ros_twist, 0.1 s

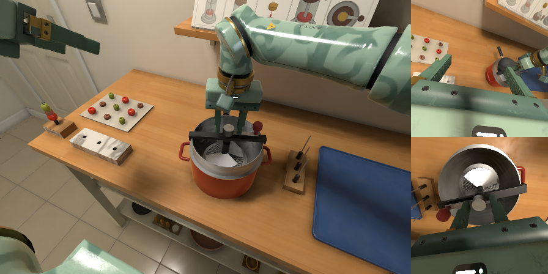R 467 118 1061, -2 0 -100, -34 94 1, 41. L 371 403 1245, 77 -22 -60, -11 -97 21, 110. Base. Camera 133 33 1392, 63 27 -73, 40 -92 0

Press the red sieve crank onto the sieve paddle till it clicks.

right_twist: {linear: {x: 0.000, y: 0.000, z: 0.000}, angular: {x: 0.00, y: 0.00, z: 0.00}}
right_gripper: {position: 0.041}
left_twist: {linear: {x: 0.000, y: 0.000, z: 0.000}, angular: {x: 0.00, y: 0.00, z: 0.00}}
left_gripper: {position: 0.110}
cmd_vel: {linear: {x: 0.000, y: 0.000}, angular: {z: 0.00}}
